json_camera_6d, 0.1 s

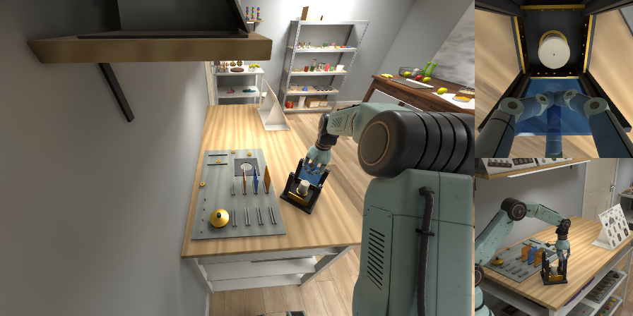R 342 64 730, 3 73 68, -36 -63 69, 0, tips 0 -6 146, 6 3 145, -9 5 146. Base. Head -5 41. Camera 657, 0 -75 -66
{"arm": {"position": [0.342, 0.064, 0.730], "rotation": [-0.934, 0.267, -0.240, -0.357, -0.632, 0.688], "gripper": 0.000, "thumb": [0.000, -0.006, 0.146], "index": [0.006, 0.003, 0.145], "middle": [-0.009, 0.005, 0.146]}, "base": [0.000, 0.000, 0.000], "head": [-0.079, 0.722]}

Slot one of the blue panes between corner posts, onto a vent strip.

{"arm": {"position": [0.343, 0.064, 0.730], "rotation": [-0.934, 0.266, -0.240, -0.357, -0.632, 0.688], "gripper": 0.000, "thumb": [0.000, -0.004, 0.144], "index": [0.003, 0.001, 0.143], "middle": [-0.006, 0.003, 0.144]}, "base": [0.000, 0.000, 0.000], "head": [-0.078, 0.722]}
